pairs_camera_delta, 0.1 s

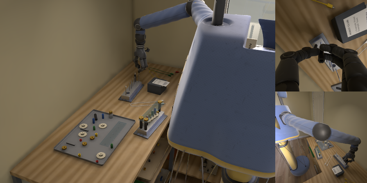R 17 -168 2240, -1 87 50, 54 43 -72, 3, tips 0 -15 159, 15 5 158, -15 15 161. Base. Camera 1127, 1 -87 -50

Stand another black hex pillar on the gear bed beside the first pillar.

position x=-1 y=+5 z=+4 rotation rx=-1.0 ry=-0.1 rz=+0.2 grip=-3 thumb thumb_x=+0 thumb_y=+4 thumb_z=-2 index index_x=+0 index_y=+0 index_z=+0 middle middle_x=+0 middle_y=-7 middle_z=-3 | base forward=+0 left=+0 turn_left=+0.0
